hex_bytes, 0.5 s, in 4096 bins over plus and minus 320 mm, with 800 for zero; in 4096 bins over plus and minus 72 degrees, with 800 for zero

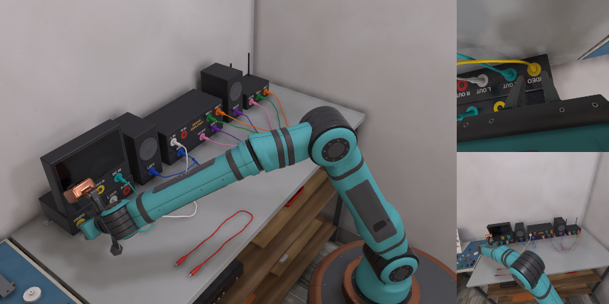R -425 898 863, -65 56 51, -62 0 -78, 30. Camera 955, -1 60 80, 100 2 0

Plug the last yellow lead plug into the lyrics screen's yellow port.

80D653662A1B8929D5BB4
